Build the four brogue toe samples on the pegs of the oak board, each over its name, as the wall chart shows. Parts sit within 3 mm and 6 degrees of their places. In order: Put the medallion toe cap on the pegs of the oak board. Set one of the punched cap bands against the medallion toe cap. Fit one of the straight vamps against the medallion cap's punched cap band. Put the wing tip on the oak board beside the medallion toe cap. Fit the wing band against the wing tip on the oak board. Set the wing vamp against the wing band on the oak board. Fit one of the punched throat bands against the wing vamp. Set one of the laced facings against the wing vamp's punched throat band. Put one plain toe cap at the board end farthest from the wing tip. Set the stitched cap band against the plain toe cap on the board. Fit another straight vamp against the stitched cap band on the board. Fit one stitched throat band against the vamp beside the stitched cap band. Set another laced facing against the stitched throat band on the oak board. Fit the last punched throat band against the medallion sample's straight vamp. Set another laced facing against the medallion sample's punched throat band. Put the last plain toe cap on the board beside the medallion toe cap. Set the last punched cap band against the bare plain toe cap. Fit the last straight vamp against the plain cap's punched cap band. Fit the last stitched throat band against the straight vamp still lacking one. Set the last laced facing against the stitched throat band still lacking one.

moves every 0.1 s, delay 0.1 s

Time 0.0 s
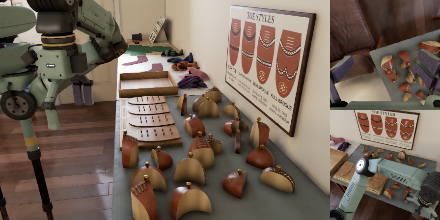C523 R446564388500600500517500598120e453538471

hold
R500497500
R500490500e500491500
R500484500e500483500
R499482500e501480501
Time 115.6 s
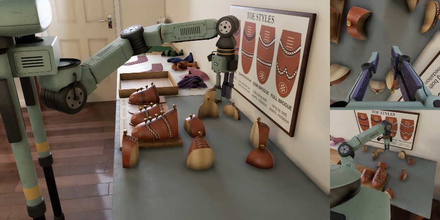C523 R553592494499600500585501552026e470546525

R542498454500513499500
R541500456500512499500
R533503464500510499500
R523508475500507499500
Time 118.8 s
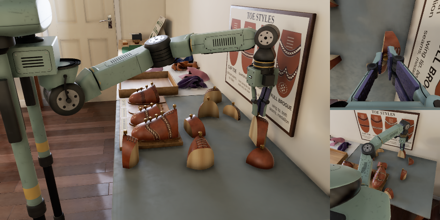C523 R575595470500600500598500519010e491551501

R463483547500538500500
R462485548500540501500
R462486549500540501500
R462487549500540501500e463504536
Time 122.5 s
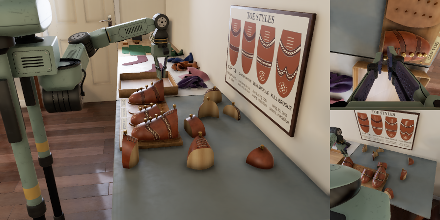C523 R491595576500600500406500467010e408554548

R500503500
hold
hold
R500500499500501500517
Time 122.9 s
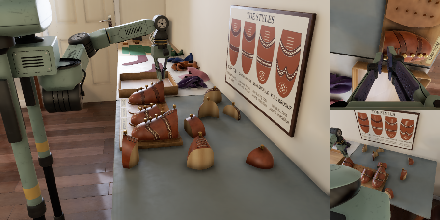C523 R491596576500600500406500467010e408555548

hold
hold
hold
hold
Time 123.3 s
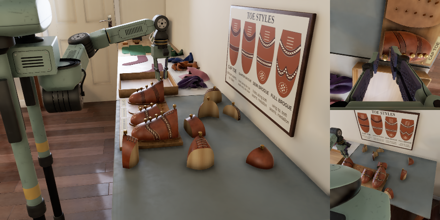C523 R491596576500600500405500468027e408555548

hold
R501498500
R503489500
R508479498
R522479495
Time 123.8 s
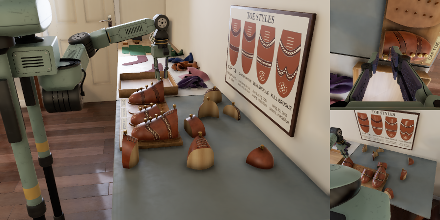C523 R492594576500600500405500468027e409554548

R538487492
R550501489501501500500
R555510487501501500500
R557515487501501500500
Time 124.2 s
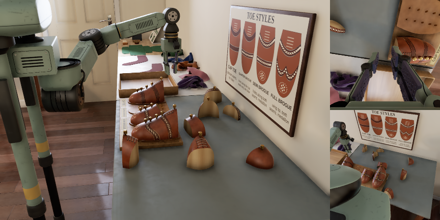C523 R506589573500600500405500469027e423551547

R558518487
R555518488500501499500
R549516489500501499500
R538512491
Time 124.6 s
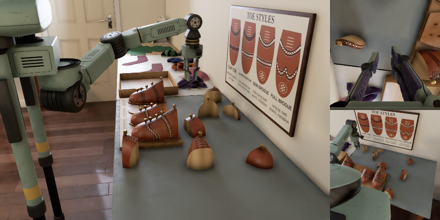C523 R527595568499600500405499470027e445554543

R525509494
R513505498
hold
hold
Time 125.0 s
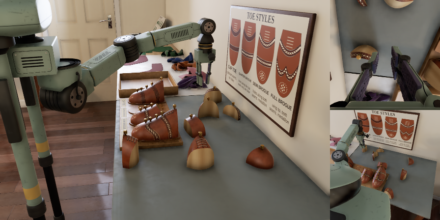C523 R541599564499600500404499470027e457556538

hold
hold
B500501500
B501505497
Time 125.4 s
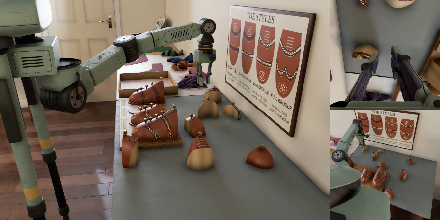C523 R542599565500600500404500470027e457556538

B503512493
B505520488
B506528484
B508534481
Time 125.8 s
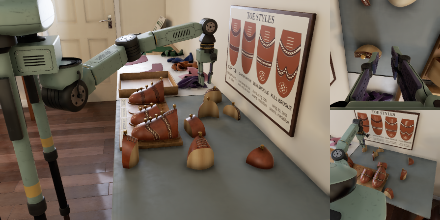C523 R544599566500600500404500473027e459556541

B509538479
B510538479
B509537479
B508533480
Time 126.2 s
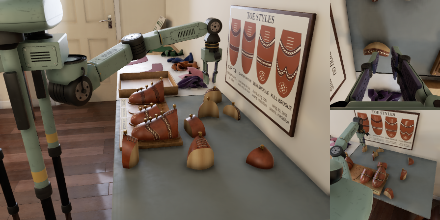C523 R551599571500600500402500479027e463556551

B507529483
B506523487
B504515492
hold
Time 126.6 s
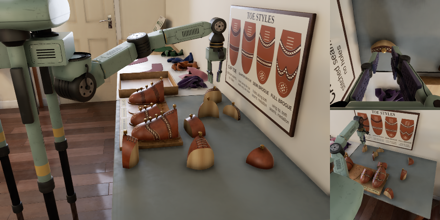C523 R555599574500600500401500483027e468556558

hold
hold
hold
hold
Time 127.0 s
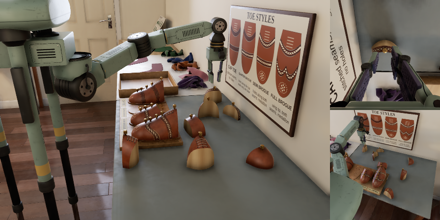C523 R556599574500600500401500483027e469556559

hold
hold
R500506499
R501513498500501500500
R501517498
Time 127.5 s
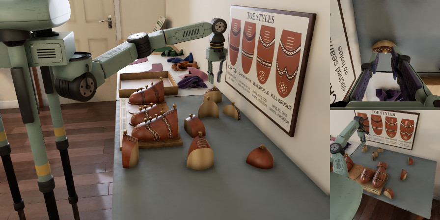C523 R556601574500600500401500483027e469556559

R500515498500501500500
R500511499
R500507500
R500503500
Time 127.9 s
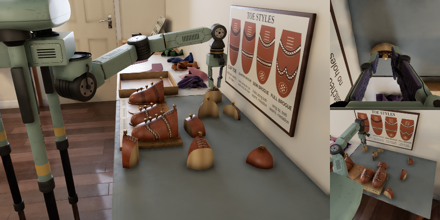C523 R556607573500600500401500485027e468559561

R500501500
hold
hold
R500500500500500500473
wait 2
